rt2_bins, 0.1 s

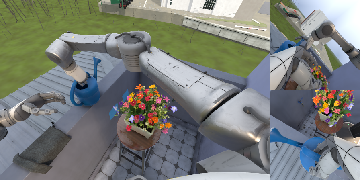R 739 145 1121, 65 34 -68, -43 -58 -69, 27, tips 15 29 134, 25 72 136, 6 72 135, -12 72 131. L 484 197 1203, -32 -94 -9, -95 31 10, 44, tips 14 -21 134, 25 -81 136, 7 -81 135, -12 -82 131. Head -17 48. Camera 132 -19 1597, 64 -19 -75, -29 -96 0

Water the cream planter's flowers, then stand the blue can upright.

0 125 126 131 128 128 128 157 128 126 128 128 130 128 128 130 128 128 130 128 128 128 128 128 128 128 146 128 128 128 128 128 128 128 128 128 128 128 128 128 128
